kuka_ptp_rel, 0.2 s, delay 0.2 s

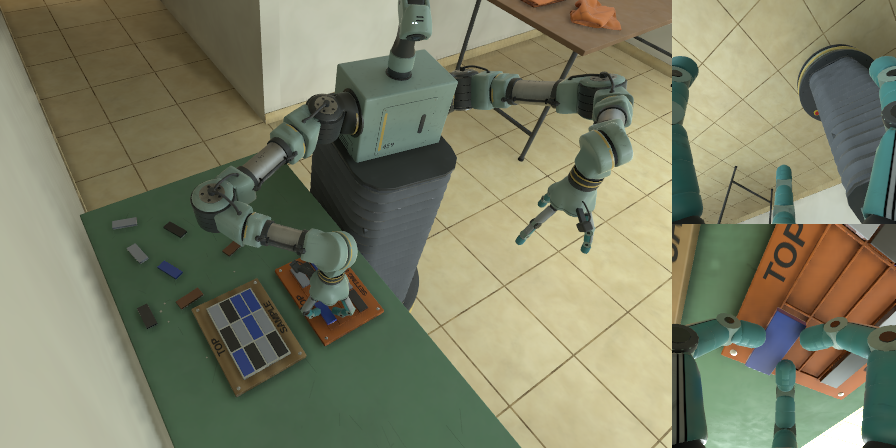R joints 77 67 -80 117 -132 111 95, 415 -350 839, -1 -1 -100, -15 99 0, 31, tips 0 -25 132, 19 12 132, -19 13 132. L joints 117 24 -98 79 -108 121 -76, 533 129 1077, 0 0 -100, 0 -100 0, 142, tips 0 82 147, 71 -41 147, -71 -41 147. Torso joints 285. Base. Camera 910 -632 1830, -56 32 -76, 41 91 8

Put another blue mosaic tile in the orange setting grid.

R: PTP_REL {A1 -0.07, A2 -0.08, A3 -0.02, A4 -0.05, A5 -0.04, A6 -0.08, A7 0.07}
R: GRIP(15.6)
